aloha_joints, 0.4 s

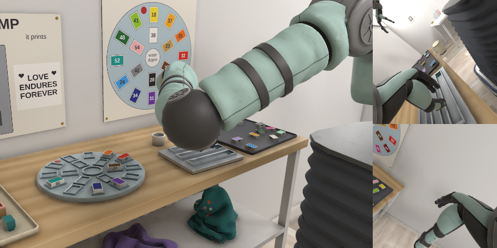R joints 77 82 -54 116 -134 90 -151, 506 -268 1110, 0 0 -100, 100 0 0, 81, tips 13 -10 103, 18 89 104, 3 90 105. L joints 9 61 -15 116 110 -77 -28, 360 264 855, 1 -4 -100, -24 97 -4, 25, tips 12 -20 104, 18 -58 106, 3 -58 105. Torso joints 266. Base. Camera -345 806 1199, 79 -53 -31, -55 -84 5
[0.157, 1.071, -0.270, 2.017, 1.914, -1.339, -0.495, 0.31, 0.012, -0.020, 0.104, 0.018, -0.058, 0.106, 0.003, -0.058, 0.105, 1.353, 1.431, -0.936, 2.022, -2.336, 1.574, -2.644, 1.00, 0.013, -0.010, 0.103, 0.018, 0.089, 0.104, 0.003, 0.090, 0.105, 0.266, 0.000, 0.000, 0.000]

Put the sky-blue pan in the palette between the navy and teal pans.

[0.387, 0.851, -0.510, 2.082, 1.626, -1.377, -0.148, 0.30, 0.013, -0.020, 0.104, 0.018, -0.058, 0.106, 0.003, -0.058, 0.104, 1.353, 1.433, -0.934, 2.024, -2.335, 1.574, -2.643, 1.00, 0.013, -0.010, 0.103, 0.018, 0.089, 0.104, 0.003, 0.090, 0.105, 0.266, 0.000, 0.000, 0.000]
